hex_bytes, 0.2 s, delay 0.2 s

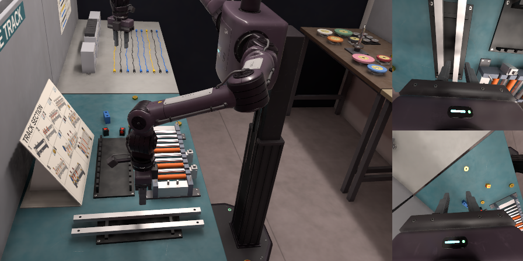R -297 608 1660, 0 100 0, 94 0 -35, 40. L -101 794 854, 0 100 0, -17 0 99, 34. Base. Camera 898, 4 53 84, 100 -8 0

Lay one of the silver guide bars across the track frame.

800800800800800800A327FB7FE8E2800800800B14800800800
